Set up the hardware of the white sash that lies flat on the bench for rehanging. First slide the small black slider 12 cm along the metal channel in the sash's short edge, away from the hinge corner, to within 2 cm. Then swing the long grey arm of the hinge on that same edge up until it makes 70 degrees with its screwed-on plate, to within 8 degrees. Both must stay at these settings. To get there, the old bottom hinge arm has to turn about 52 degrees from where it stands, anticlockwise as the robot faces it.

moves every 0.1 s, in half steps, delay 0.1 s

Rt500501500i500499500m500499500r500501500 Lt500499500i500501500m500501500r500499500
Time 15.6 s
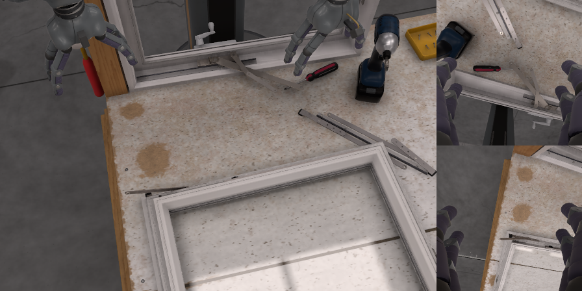C560 R427718427500600500589500545151t522413676i522587676m478587676r478413676e387610516 L562737453500600500411500454152t522588676i522412676m478412676r478588676e583708551

R490494495498498499500t500509500i500491500m500491500r500509500 L483498499496500499500t500491500i500509500m500509500r500491500
R477484486491494497500t500512500i500488500m500488500r500512500 L457494494487502498500t500488500i500512500m500512500r500488500
R464474477483490492500t500510500i500489500m500489500r500511500 L428490490478502496500t500489500i500511500m500511500r500489500
R457468469478486490500t500507499i500490499m500490499r500510499 L406486484472504496500t500493500i500511500m500511500r500489500
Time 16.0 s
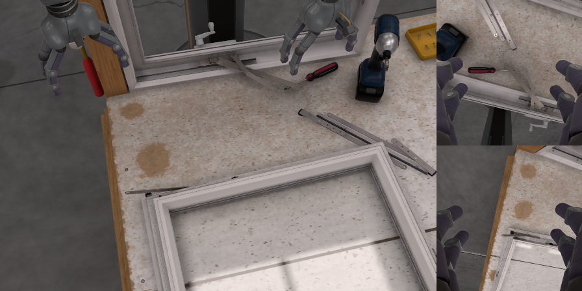C560 R424716425502600495588500548134t522423676i522576676m478576676r478424676e387609518 L556736451501600493411498455135t522577676i522423676m478423676r478577676e581709552

R460468464476482488500t500505500i500489500m500489500r500511500 L398482478469504494500t500495500i500511500m500511500r500489500e474508504
R470474463474482489500t500505500i500489500m500489500r500511500 L400480471467504493500t500495500i500511500m500511500r500489500e477502499
R484482461474482491500t500507500i500489500m500489500r500511500 L403478462467504493500t500494500i500511500m500511500r500489500e475498493
R494486460473482493500t500508500i500496500m500496500r500504500 L408474456465504496500t500493500i500504500m500504500r500496500e473494487
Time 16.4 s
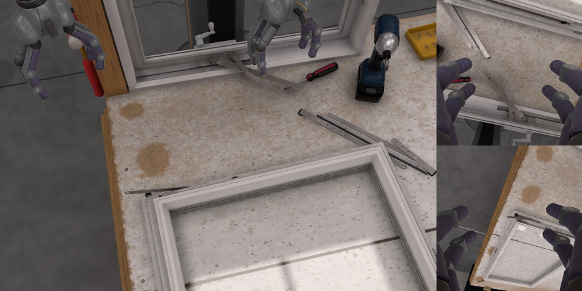C560 R417710416512597478581503559113t522431676i522563676m478563676r478437676e384607526 L533732445505595470409492459114t522569676i522436676m478436676r478564676e575711553

R505490461473482493500t500509500i500496500m500496500r500504500 L416470450465504494500t500492500i500504500m500504500r500496500e474490483
R516494462473482493500t500498500 L420468442465504494500t500497500i500501500m500501500r500499500e474482476
R525500464472482496500t500504501i500485500m500485500r500515500 L426464434465504494500t500496501i500514500m500514500r500486500e475476472
R535506463470482496500t500502500i500499500m500499500r500501500 L437462427467504493500t500498500i500502500m500502500r500498500e487466462
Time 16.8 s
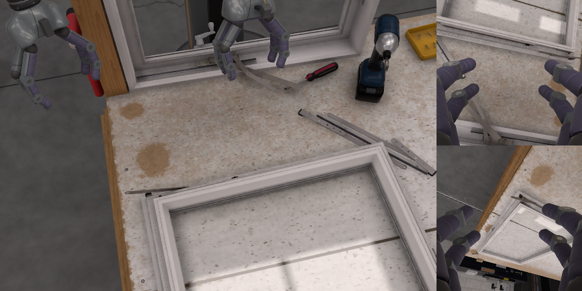C560 R419708407521590462572512569102t522436676i522558676m478558676r478442676e382612529 L515725432509584447408487464102t522562676i522441676m478441676r478559676e569708549

R545510462470482496500t500507500i500496500m500496500r500504500 L450458421467504493500t500495500i500505500m500505500r500495500e495458454
R555514461470482498500t500503500i500506500m500506500r500494500 L461456416467504493500t500498499i500495500m500495500r500505500e498450452
R553514468473484500500t500501500 L473460422474504495500e500450456
R545512476479488500500 L485466436480502497500e500458465
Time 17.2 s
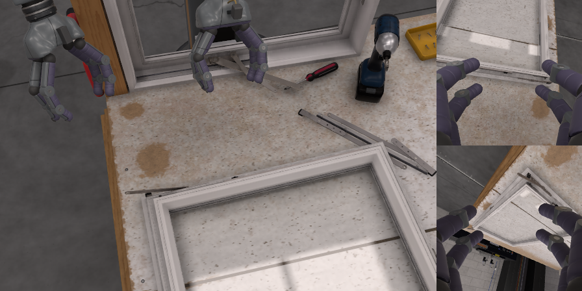C560 R429710398529579446562527574093t522443676i522555676m478555676r478445676e380618528 L504715414512569429406485469093t522558676i522445676m478445676r478555676e566699539

R528508488487492500500 L494480460487502498500e504472478
R512502497 L500490485e508488491
R502496501
hold
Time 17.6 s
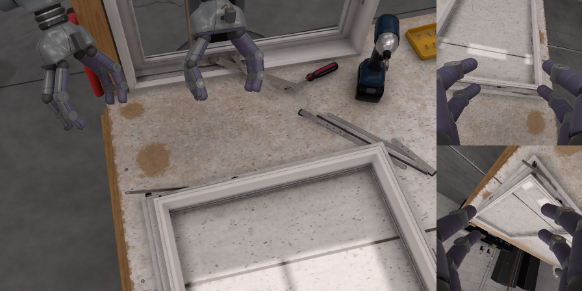C560 R434711395532575442558533574096t522442676i522557676m478557676r478443676e380622526 L502712407513563424405484471096t522558676i522443676m478443676r478557676e566692534

hold
hold
hold
L502500499
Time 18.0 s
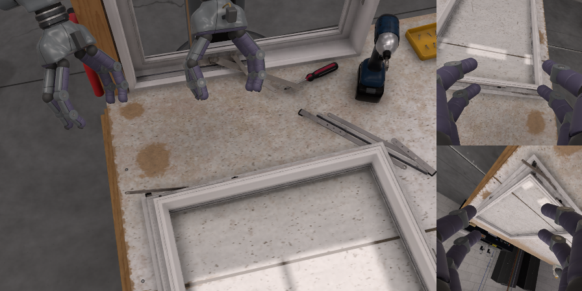C560 R434711395532575442558533574096t522442676i522557676m478557676r478443676e380622526 L502711407512563424405484472096t522558676i522443676m478443676r478557676e566692534

R501500502
hold
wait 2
R500500500
R500506500 L500506500
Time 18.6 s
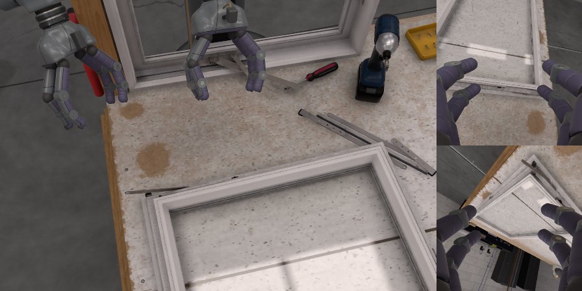C560 R434711395532575442558533574096t522442676i522557676m478557676r478443676e380622526 L502711407512563424405484472096t522558676i522443676m478443676r478557676e566692534

R500516500e500516500 L500516500e500516500
R501526502e501528502 L500526500e500530500
R500534500e499538502 L502534499e500538500
R499542498e500540500 L500542500e501540502
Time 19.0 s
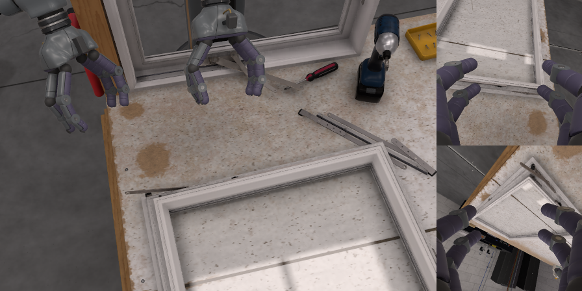C560 R434716395532575442558533574096t522442676i522557676m478557676r478443676e380625526 L502716407512563424405484472096t522558676i522443676m478443676r478557676e566696534

R502552499e501544498 L500552500e501544502
R501550502e499544498 L500550500e501546502
R501544502e500544500 L502546501e501544502
R501538502e501540502 L501538502e501540502
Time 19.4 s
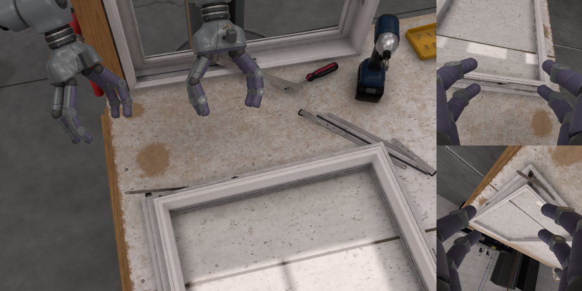C560 R434726395532575442558533574096t522442676i522557676m478557676r478443676e380635526 L502727407512563424405484472096t522558676i522443676m478443676r478557676e566705534

R502538501e500538500 L501538502e500540500
R502540499e500540500 L500540500e500540500
R500538500e500540500 L502540499e500540500
R500536500e499538502 L500536500e500538500
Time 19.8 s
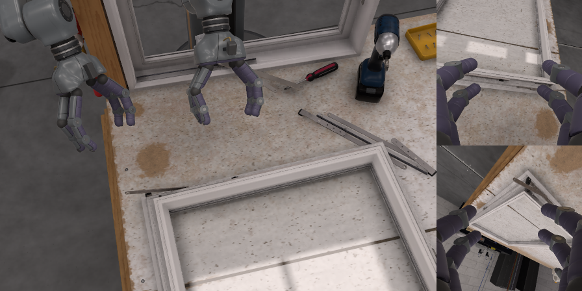C560 R434735395532575442558533574096t522442676i522557676m478557676r478443676e380644526 L502736407512563424405484472096t522558676i522443676m478443676r478557676e566714534

R500534500e501538502 L500534500e500538500
R501538502e500540500 L501538502e500540500
R501540502e500540500 L501540502e500540500
R502542499e500540500 L500542500e500540500
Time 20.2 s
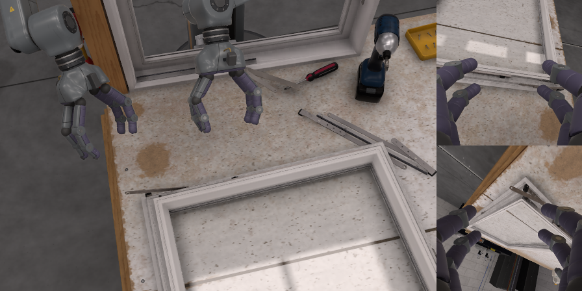C560 R434744395532575442558533574096t522442676i522557676m478557676r478443676e380652526 L502744407512563424405484472096t522558676i522443676m478443676r478557676e566723534

R500540500e500540500 L500540500e500540500
R500538500e501540502 L500538500e500540500
R501538502e501540502 L502538501e500542500
R501540502e500542500 L502540501e500542500
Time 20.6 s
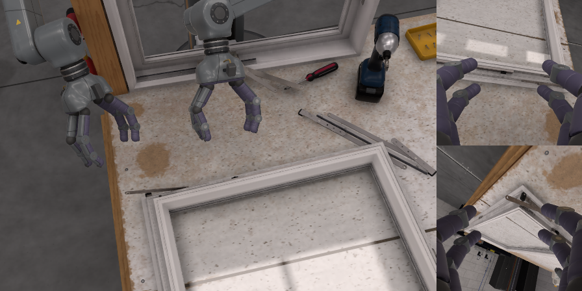C560 R434753395532575442558533574096t522442676i522557676m478557676r478443676e380661526 L502753407512563424405484472096t522558676i522443676m478443676r478557676e566732534

R500540500e500540500 L500540500e500540500
R502540499e500540500 L500540500e500540500
R500536500e501538502 L500536500e502540499
R500526500e499536504 L500526500e501536498
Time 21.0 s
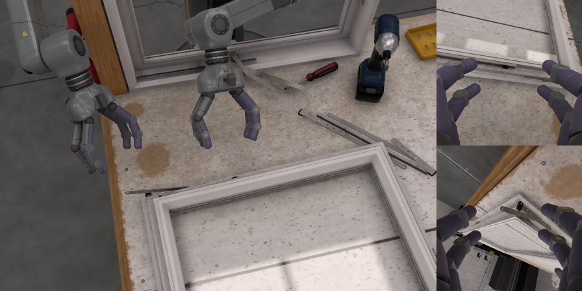C560 R434762395532575442558533574096t522442676i522557676m478557676r478443676e380670526 L502762407512563424405484472096t522558676i522443676m478443676r478557676e566741534

R501514502e499524504 L501514502e501522498
L501504502
hold
hold
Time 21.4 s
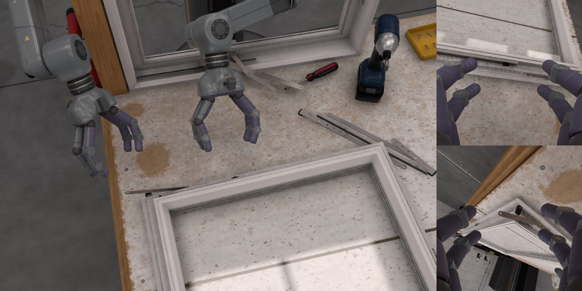C560 R434764395532575442558533574096t522442676i522557676m478557676r478443676e380675527 L502765407512563424405484472096t522558676i522443676m478443676r478557676e566746534

hold
hold
L521526473496500493500
L540550446494498485500
L549554440491498482500
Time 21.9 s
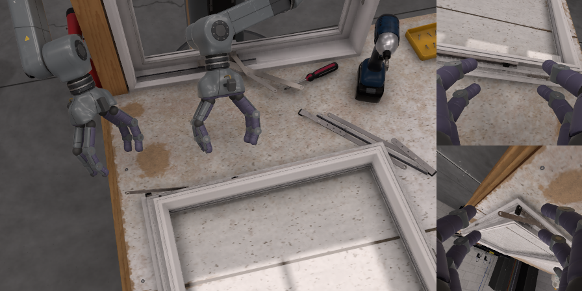C560 R434764395532575442558533574096t522442676i522557676m478557676r478443676e380675526 L504767405514562423405486472096t522558676i522443676m478443676r478557676e566745533

L543544448490500480500e499478484
L534530467489500478500e502480485
L528514483490498480500e500488492
L529508500497494490500
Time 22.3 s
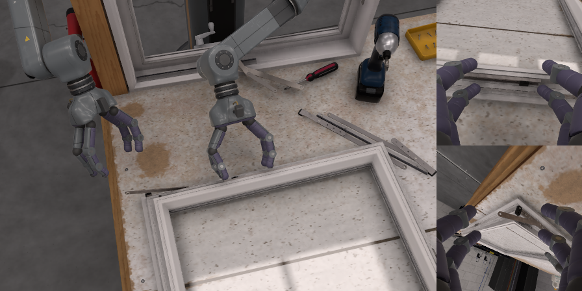C560 R434765395532575442558533574096t522442676i522557676m478557676r478443676e380675526 L513776393524554419404499471096t522558676i522443676m478443676r478557676e565741531

L544504508502488501500
R501502498 L558506514507482510500r500498500
L566504520510478514500
L570502525510476514500e527510507
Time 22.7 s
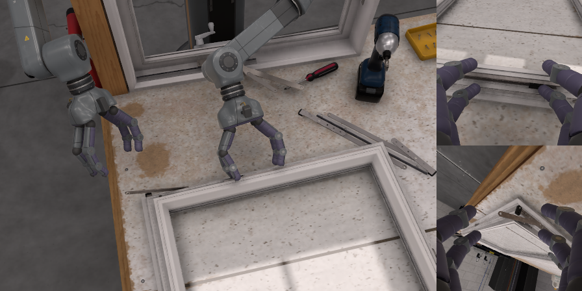C560 R434765395532575442558533574096t522442676i522557676m478557676r478443676e379675526 L522778395530555422407500464096t522558676i522443676m478443676r478559676e568743531

L572504525510474514500r500497500e527506507
L571502523511474516500e519510509
R501502498498502501500 L569502523511476516500
R502504485495504497500 L558502520510480512500
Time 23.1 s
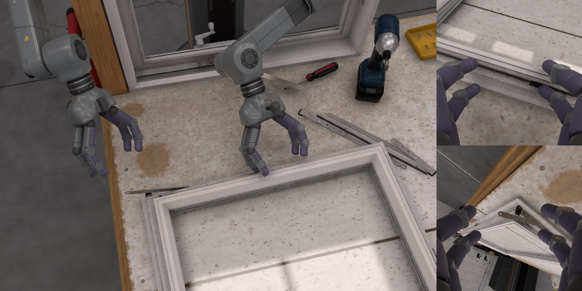C560 R434765395532575442558533574096t522442676i522557676m478557676r478443676e380676526 L537779401536564432415493448096t522558676i522443676m478443676r478558676e574745534

R503506468491508497500 L542498515506484507500
R500514444486514494500 L514484506499494496500
R498524423481518493500 L490468495492504488500
R500528415481516493500 L477464471487510485500
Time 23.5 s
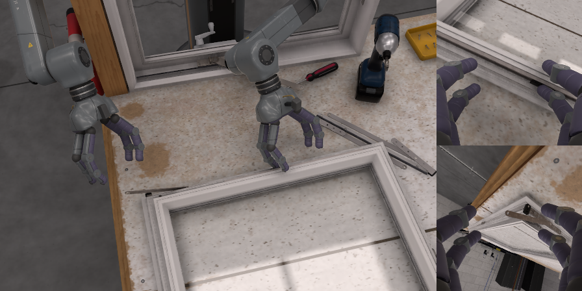C560 R434766388530570435564536568096t522442676i522557676m478557676r478443676e380679522 L546778405539569439420492440096t522558676i522443676m478443676r478556676e576747535

R501532418486512496500 L470476455487510485500
R501530431491508498500 L474496462487510485500r500502500
R501526446496504499500 L483510478487512485500
R501518462 L495516491
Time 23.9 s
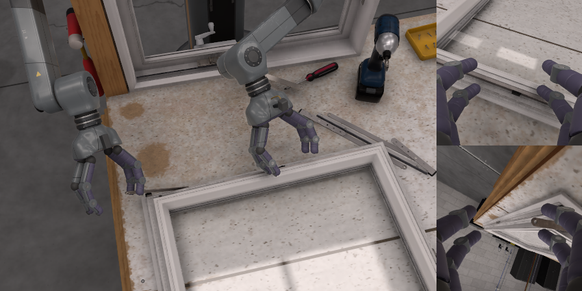C560 R434773370526562426571540558096t522442676i522557676m478557676r478443676e384689511 L540772397542558430415496447096t522558676i522443676m478443676r478556676e572743532

R501510475498502501500 L501514496e491508505
R500506485 L503514497501500498500
L501512498501500498500r500503501
hold
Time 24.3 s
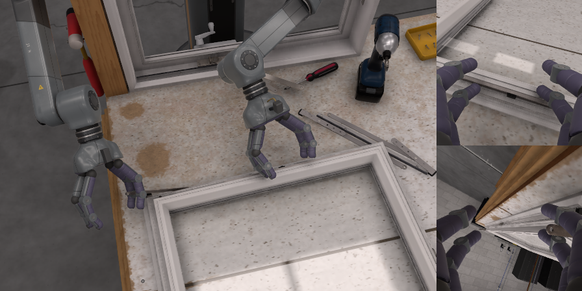C560 R435775364526561425572540557096t522442676i522557676m478557676r478443676e386695507 L539773395541554426413497450096t522558676i522443676m478443676r478555675e571744533

L504512499r500505501
hold
Lr500506501
hold
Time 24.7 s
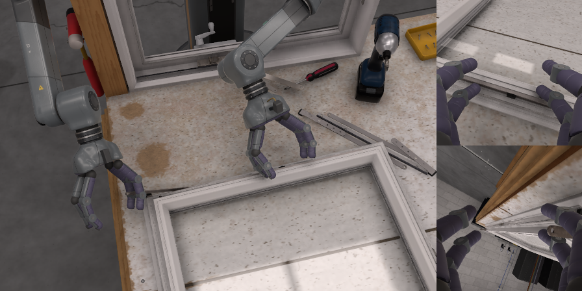C560 R434775364525561425572540557096t522442676i522557676m478557676r478443676e386695507 L539773395540553426413496450096t522558676i522443676m478443676r478555676e572745533

R499502496 Lr500507500
hold
Lr500508500
hold
hold
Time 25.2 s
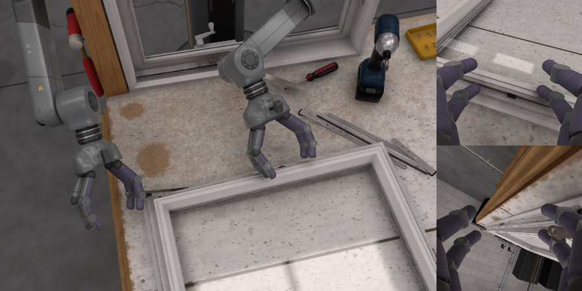C560 R434775364525561425572540557096t522442676i522557676m478557676r478443676e386695507 L539773395540553426413496450096t522558676i522443676m478443676r478556676e572745533

R508482498498494501500 Lr500508500
R516462499495488504500
R523448500495484504500 Lr500509500
R529442500494480502500
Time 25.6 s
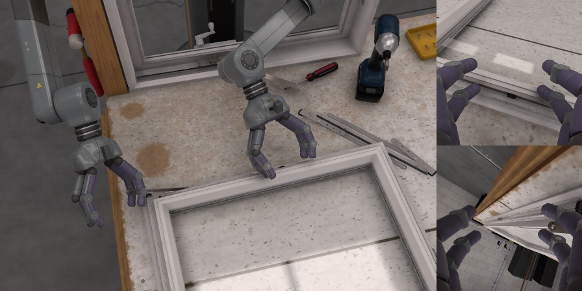C560 R437770364529560425567543560096t522442676i522558676m478557676r478443676e386694507 L539773395540553426413496450096t522558676i522443676m478443676r478556676e572745533

R538444501494478502500
R542448502494476502500
R547450503495476504500
R551452504495476504500
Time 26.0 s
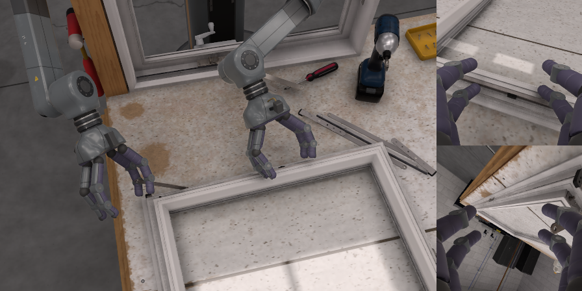C560 R445758365540557429555547569097t522442676i522558676m478557676r478443676e385692509 L539773395540553426413496450096t522558676i522443676m478443676r478557676e572745533

R556458506495476506500 Lr500508501
R559464508495476506500
R550474508497480505500i500499500
R539484505499486502500
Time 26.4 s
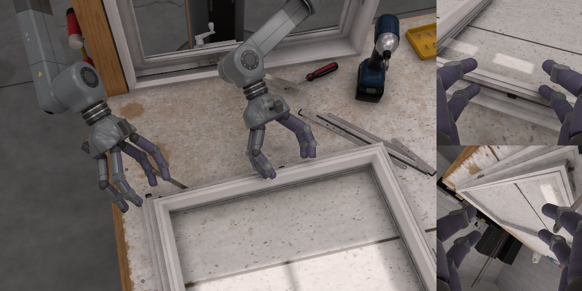C560 R457749367550557435539553575096t522442676i522558676m478557676r478443676e385693508 L539773395540553426413496450096t522558676i522443676m478443676r478560676e572745533

R521492502i500499499 Lr500505500
R508498500502498499500i500500499
Lr500504500
hold
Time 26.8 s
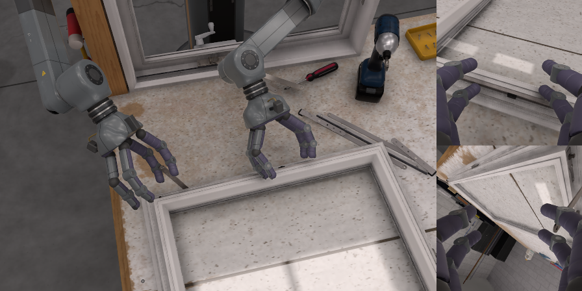C560 R461747368553557437535553577095t522442676i522556675m478557676r478443676e386694507 L539773395540553426413496450096t522558676i522443676m478443676r478560676e572745533

R498502499t500496500i500506500m500505500r500495500 Lt500505500i500494499m500494499r500509499
R487506500503500495500t500488500i500516500m500513500r500487500 L502504499t500513500i500486499m500486499r500519498
R474506505503500491500t500483500i500523500m500516500r500484500 L502494499t500516500i500484500m500484500r500525498
R467494529502502491500i500516499 L495472506t500511500r500520497
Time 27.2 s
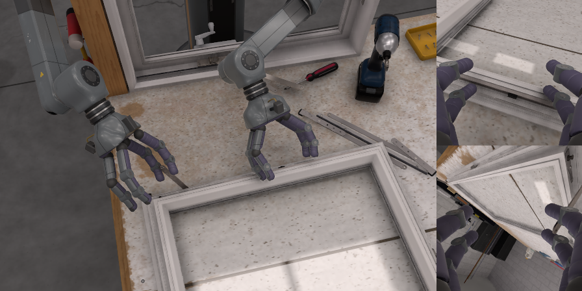C560 R460747368554556438536551578114t522434677i522567676m478566677r478434677e386694507 L539773395541554426413497450115t522567676i522434676m478434676r478572676e572745533

R464476554i500504499 L488452516r500510498
R461466572i500498500e474448566 L482442530r500495501
R461466572t500501500e475456572 L476444540r500490502
R466476556e482470560 L474460539r500491502
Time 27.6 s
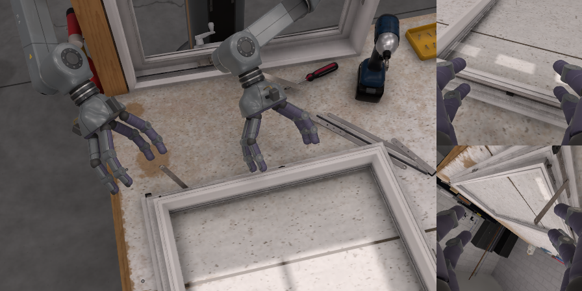C560 R451742380555555437538550577132t522425676i522576675m478574676r478426676e381684518 L536763399541554426413498450130t522575676i522426676m478426676r478582674e572744533

R475486536 L476476530
R487494519 L486488515
hold
Lr500499500
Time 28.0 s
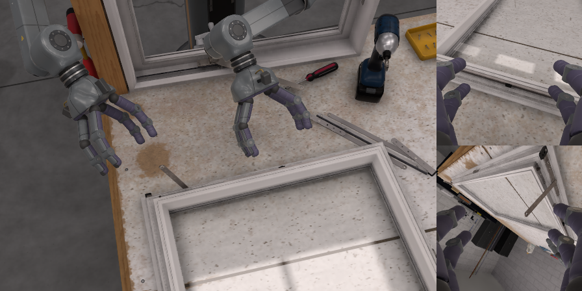C560 R447739387555555437538550577130t522426676i522575676m478574676r478426676e378679528 L532758405541554426413498450130t522575676i522426676m478426676r478575676e573745533

hold
hold
R500500500
L499500502
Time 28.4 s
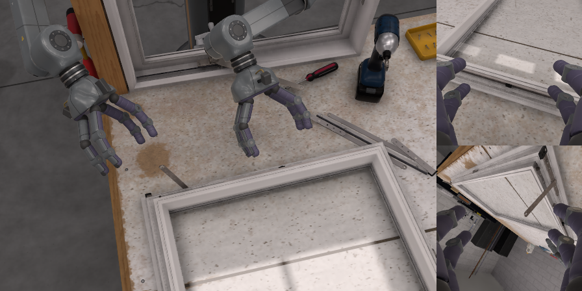C560 R447739387555555437538550578130t522426676i522575676m478574676r478426676e378679528 L532758405541554427413498450130t522575676i522426676m478426676r478575676e572745533

R501498502 L497500503
hold
hold
hold
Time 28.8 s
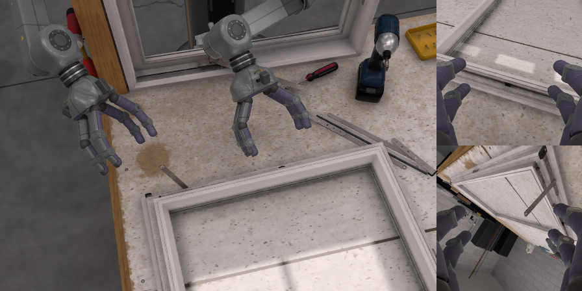C560 R447739387555555437538550578130t522426676i522575676m478574676r478426676e378679528 L531758405541554427413498450130t522575676i522426676m478426676r478575676e572745533

hold
hold
hold
hold
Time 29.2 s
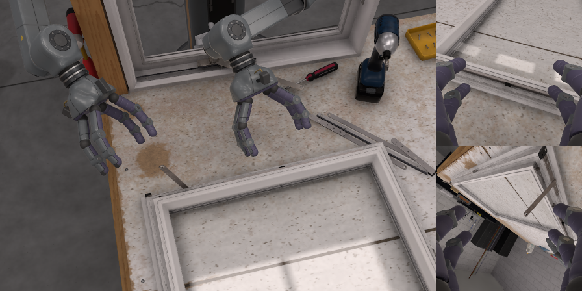C560 R447739387555555437538550578130t522426676i522575676m478574676r478426676e378679528 L531758405541554427413498450130t522575676i522426676m478426676r478575676e572745533

hold
hold
hold
hold
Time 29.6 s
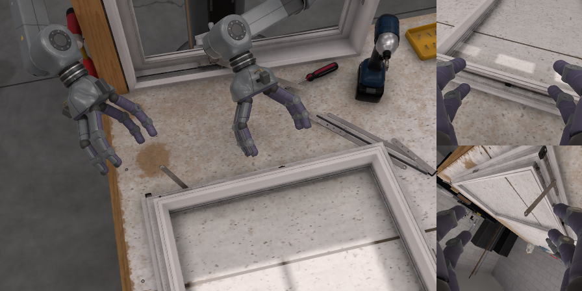C560 R447739387555555437538550578130t522426676i522575676m478574676r478426676e378679528 L531758405541554427413498450130t522575676i522426676m478426676r478575676e572745533

done
